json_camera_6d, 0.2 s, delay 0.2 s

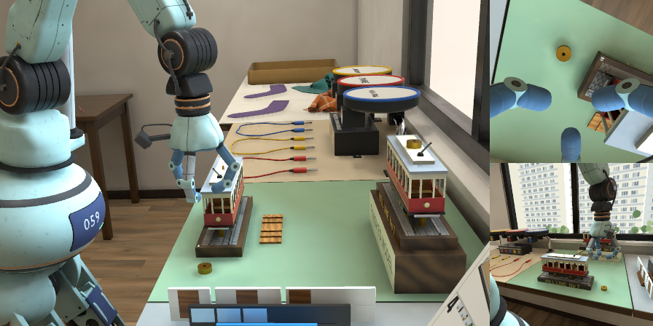R -77 57 959, 6 95 30, 22 -31 93, 38, tips 0 -27 133, 23 14 132, -24 13 133. Base. Camera 478, -6 -95 -30
{"arm": {"position": [-0.077, 0.057, 0.959], "rotation": [-0.975, -0.008, 0.224, 0.215, -0.308, 0.927], "gripper": 0.038, "thumb": [0.000, -0.027, 0.133], "index": [0.023, 0.014, 0.132], "middle": [-0.024, 0.013, 0.133]}, "base": [0.000, 0.000, 0.000]}

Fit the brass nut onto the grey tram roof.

{"arm": {"position": [-0.078, 0.112, 0.961], "rotation": [-0.993, 0.031, 0.110, 0.095, -0.305, 0.948], "gripper": 0.038, "thumb": [0.000, -0.028, 0.133], "index": [0.023, 0.014, 0.132], "middle": [-0.024, 0.013, 0.133]}, "base": [0.000, 0.000, 0.000]}
